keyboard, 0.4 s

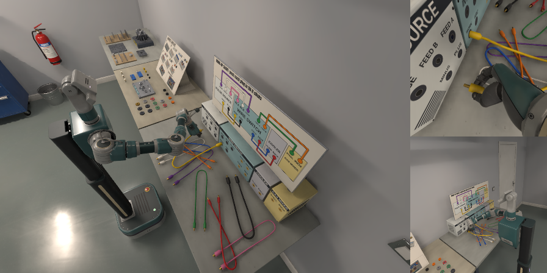R -43 1074 979, 24 82 52, 45 38 -81, 17, tips 14 31 124, 22 63 125, 7 63 125, -10 43 56, -22 42 50. Base. Camera 1979, 0 76 65, 100 -1 0

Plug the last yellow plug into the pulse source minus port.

> d35 f5 w8 e1 x15
